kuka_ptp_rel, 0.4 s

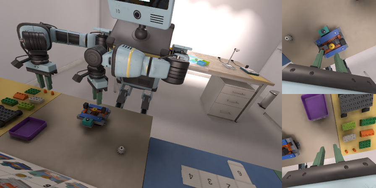R joints 132 73 -90 117 94 -95 44, 453 -370 141, 1 0 -100, 0 -100 0, 28. L joints 132 -4 -91 83 -82 90 -134, 453 -108 140, -1 0 -100, -67 -74 1, 36. Torso joints 276. Base. Camera 923 126 514, -85 -7 -52, -18 97 17

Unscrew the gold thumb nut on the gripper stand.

R: PTP_REL {A1 0.01, A2 -0.03, A3 0.03, A4 -0.16, A5 0.03, A6 -0.04, A7 -0.13}
L: PTP_REL {A1 -0.71, A2 -1.52, A3 -0.32, A4 -1.86, A5 -0.51, A6 -0.38, A7 -2.79}
